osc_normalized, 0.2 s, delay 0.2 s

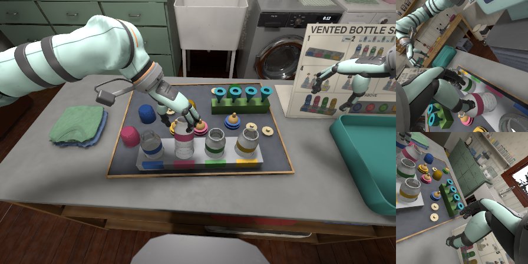R 470 -283 216, 0 0 -100, 82 57 0, 56, tips 13 5 104, 17 74 105, 3 74 106. L 404 70 171, 1 0 -100, 18 98 1, 39, tips 13 -14 105, 18 -66 105, 3 -66 105. Base. Head 3 45. Camera 153 4 492, 59 4 -81, 6 -100 -1

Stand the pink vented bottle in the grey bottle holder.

[0.002, 0.000, -0.001, 0.000, 0.000, 0.000, -0.40, 0.000, 0.000, 0.000, 0.000, 0.000, 0.000, 0.000, 0.000, 0.000, 0.109, -0.012, 0.000, 0.016, 0.202, 0.000, -0.38, 0.000, 0.000, 0.000, 0.000, 0.000, 0.000, 0.000, 0.000, 0.000, 0.000, 0.000, 0.000, 0.000, 0.000]
